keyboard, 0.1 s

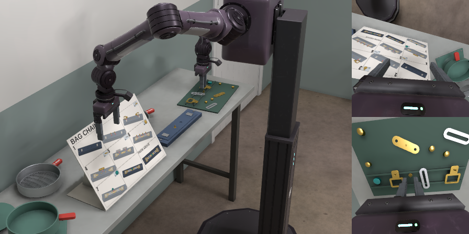R 121 1210 2428, 0 100 0, -42 0 -91, 18. L -259 971 1608, 0 100 0, -38 0 -93, 110. Base. Camera 1259, -1 50 87, 100 2 0

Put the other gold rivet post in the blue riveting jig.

R> f1
